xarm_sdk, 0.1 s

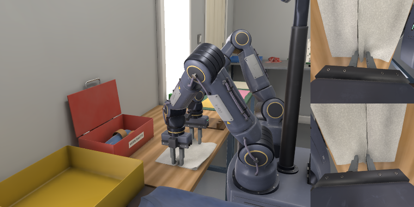R 356 -57 14, -3 -1 -100, 100 1 -3, 23. L 355 162 14, -3 0 -100, -100 0 3, 23. Camera -61 1112 560, 45 -85 -28, -89 -46 -4
right.set_servo_cartesian([356.1, -57.2, 14.2, -178.1, 0.5, 90.4])
right.set_gripper_position(180)
left.set_servo_cartesian([354.9, 161.7, 14.2, 178.1, 0.1, -90.1])
left.set_gripper_position(179)

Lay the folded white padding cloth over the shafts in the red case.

right.set_servo_cartesian([352.1, -57.4, 11.6, -177.3, 0.5, 90.4])
right.set_gripper_position(126)
left.set_servo_cartesian([351.1, 161.9, 11.6, 177.2, 0.1, -90.0])
left.set_gripper_position(125)
